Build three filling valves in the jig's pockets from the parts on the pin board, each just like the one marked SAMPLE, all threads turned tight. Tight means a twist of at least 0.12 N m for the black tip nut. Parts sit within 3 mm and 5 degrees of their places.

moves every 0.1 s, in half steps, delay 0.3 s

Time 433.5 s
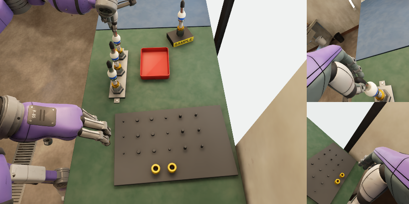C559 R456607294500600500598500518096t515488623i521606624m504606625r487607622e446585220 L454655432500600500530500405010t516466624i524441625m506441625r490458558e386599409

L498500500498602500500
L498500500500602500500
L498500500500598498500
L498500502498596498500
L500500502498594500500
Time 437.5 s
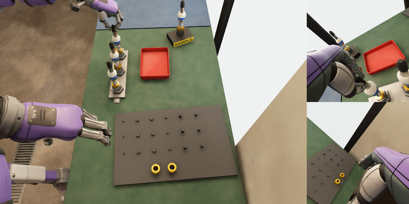C559 R456607294500600500598500518096t515488623i521606624m504606625r487607622e445585220 L453655432500600500402500481009t516465624i524442625m506441625r490460561e356608415

L500500500500520500500t499482493r500499498
L500498500500520500500
L500498500500518500500
L500500500500516500500
L500500500500514500500t499479492i497512495m500510495r500499499
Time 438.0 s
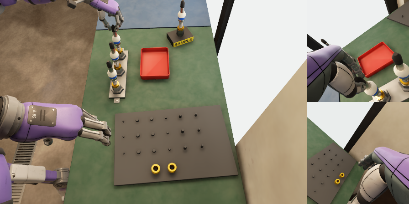C559 R456607294500600500598500518096t515488623i521606624m504606625r487607622e445585220 L453655432500600500400500500008t517465624i524442625m506441625r490458557e358608415

L498500498500516500500t499476490i497513494m499512494
L498500500500516500500t499473489i497515494m499513494
L500500500500514500500
L500500500500512502500t498477491i497513495m500512495
L500500500500512502500t498476490i497514495m500513494
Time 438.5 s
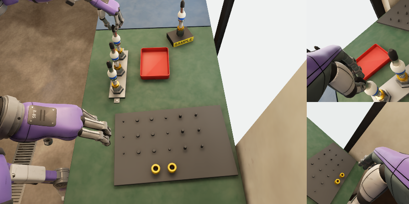C559 R456607294500600500598500518096t515488623i521606624m504606625r487607622e445585220 L453655432501600500401500516008t517465624i524442625m505441625r490457556e360608415

L500500500500512500500t498475488i497515494
L500500500498512500500
L500500500500512500500m501513493
L500500500500510500500
L500500500500510500500
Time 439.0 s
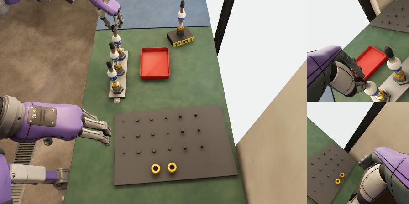C559 R456607294500600500598500518096t515488623i521606624m504606625r487607622e445585220 L453655432500600500403500526007t517464624i524442625m505442625r490457555e362608415

L500500500500508502500
L498500500500508502500t497475489i496513494
hold
L500500500498504500500
hold
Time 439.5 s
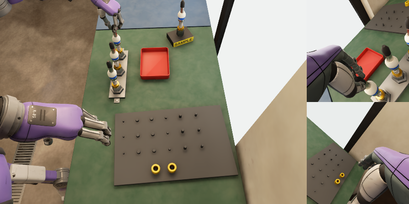C559 R456607295500600500598500518096t515488623i521606624m504606625r487607622e445585220 L453655433500600500406500535007t518464623i525443625m506441625r490457555e364608415

hold
L500500498500494500500t496481492i497510496m500510495
L500500498500486500500t499493498i499504499m500503499
L498500498500464500500t500501500i500499500m500499500
L498500500500444502500i500498500m500499500
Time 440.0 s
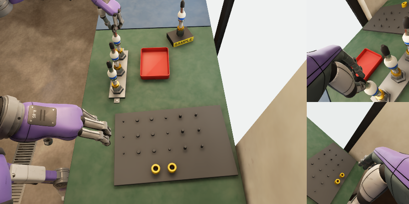C559 R456607294500600500598500518096t515488623i521606624m504606625r487607622e445585220 L453655433500600500407500537007t518464623i525443625m506441625r490457555e365608415

L500500500500432502500t501502500i500498500m500499500
L502500500500432500500t501502500i500498500m500498500
L502500500500454498500t500505500i500494500m500495500r500501502
Lt499505500i500494500m500495499r500501505
L500500500t498504500i499495500m500497499r500501505
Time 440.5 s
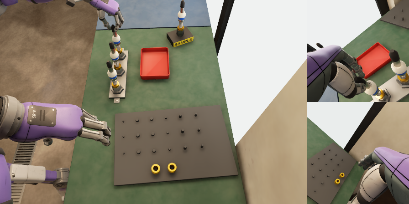C559 R456607294500600500598500518096t515488623i521606624m504606625r487607622e445585220 L453655432499600501400499501012t517467624i525440625m506438626r490457555e358608415

Lm500499500r500501505
Lt499498500i498503500m500502500r500502506
Lt499496500i499505500m500504500
Lm500504500
Lt500497500i500505500m500504500r500500501
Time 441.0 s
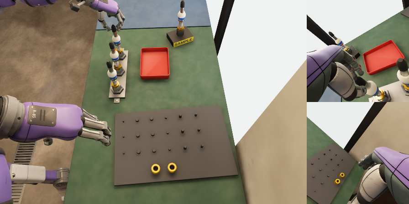C559 R456607294500600500598500518096t515488623i521606624m504606625r487607622e445585220 L453655432500600500402500481024t516472624i525434625m506433625r490458561e356609415

Lt500498500i500505500m500504500
Lt500498500i500505500m500504500
Lt500502501i500499500m500504501
Lt500496499i499503499m500501499
Lt502484495i498508497m500506497r500500498
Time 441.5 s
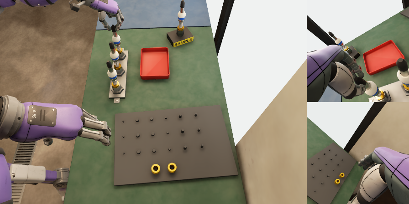C559 R456607294500600500598500518096t515488623i521606624m504606625r487607622e445585220 L453655432500600500402500481014t515468624i524440626m506439625r490460566e356609415

Lt502478492i498511496m500507495r500500497
Lt502481493m499508496
L500498500500506500500t502481493i498512496m499509496r500500497
L500498500500514500500r500500497
L500500500500520500500t502480493m500509496
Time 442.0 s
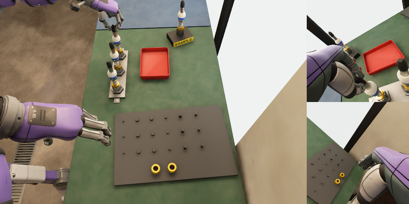C559 R456607294500600500598500518096t515488623i521606624m504606625r487607622e445585220 L453655432500600500402500481010t515466624i524442625m507441624r490460563e356609415

L498500500500520500500r500499497
L498500500500520500500t501479492
L500500500500520500500i497513495m500509496r500499497
L500500500500518500500
L500500500500516500500t499482493i498511496m500507497r500499498
